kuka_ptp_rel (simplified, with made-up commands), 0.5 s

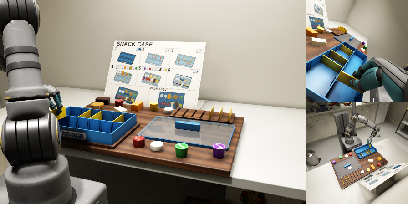R joints -37 16 16 105 -34 93 163, 346 177 94, 23 -11 -97, -10 -99 9, 0, tips 14 34 104, 20 43 106, 4 45 105. Torso joints 492. Base. Camera -365 -441 406, 88 35 -31, 36 -93 -2

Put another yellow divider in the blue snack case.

PTP_REL {A1 -0.44, A2 0.29, A3 -0.01, A4 1.14, A5 -0.57, A6 -1.27, A7 1.88}
SET_index({index_x -0.2, index_y -1.0, index_z -0.3})
